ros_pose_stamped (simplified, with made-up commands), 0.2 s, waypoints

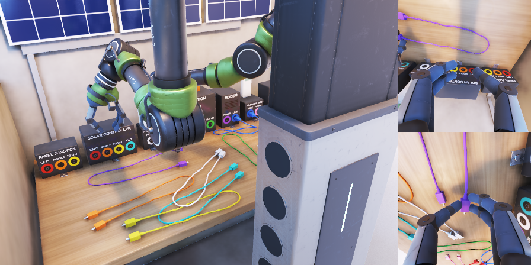R 447 76 47, -1 -7 -100, 99 -12 0, 10, tips 0 -12 144, 12 15 146, -12 14 147. L 458 297 181, 17 0 -98, 0 100 0, 29, tips 0 24 146, 12 -22 147, -12 -22 147. Base. Camera -451 439 584, 80 -41 -45, -47 -88 -4
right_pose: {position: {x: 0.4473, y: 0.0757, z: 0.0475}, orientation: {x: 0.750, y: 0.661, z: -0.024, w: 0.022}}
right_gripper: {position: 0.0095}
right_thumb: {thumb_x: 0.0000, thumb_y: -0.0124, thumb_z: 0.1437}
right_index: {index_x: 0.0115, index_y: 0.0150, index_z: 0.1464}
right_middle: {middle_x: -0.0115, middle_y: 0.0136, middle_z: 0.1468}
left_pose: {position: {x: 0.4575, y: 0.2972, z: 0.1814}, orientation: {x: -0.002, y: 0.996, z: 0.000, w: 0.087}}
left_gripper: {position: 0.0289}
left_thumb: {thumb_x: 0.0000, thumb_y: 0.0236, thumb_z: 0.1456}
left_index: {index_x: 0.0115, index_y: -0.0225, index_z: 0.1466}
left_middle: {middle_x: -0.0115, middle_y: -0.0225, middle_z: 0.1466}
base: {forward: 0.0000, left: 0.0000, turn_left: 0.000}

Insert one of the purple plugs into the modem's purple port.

right_pose: {position: {x: 0.4467, y: 0.0748, z: 0.0548}, orientation: {x: 0.749, y: 0.662, z: -0.026, w: 0.022}}
right_gripper: {position: 0.0000}
right_thumb: {thumb_x: 0.0000, thumb_y: 0.0142, thumb_z: 0.1293}
right_index: {index_x: 0.0115, index_y: -0.0091, index_z: 0.1343}
right_middle: {middle_x: -0.0115, middle_y: -0.0134, middle_z: 0.1328}
left_pose: {position: {x: 0.4575, y: 0.2972, z: 0.1813}, orientation: {x: -0.002, y: 0.996, z: 0.000, w: 0.087}}
left_gripper: {position: 0.0294}
left_thumb: {thumb_x: 0.0000, thumb_y: 0.0238, thumb_z: 0.1457}
left_index: {index_x: 0.0115, index_y: -0.0231, index_z: 0.1466}
left_middle: {middle_x: -0.0115, middle_y: -0.0231, middle_z: 0.1466}
base: {forward: 0.0002, left: 0.0000, turn_left: 0.000}
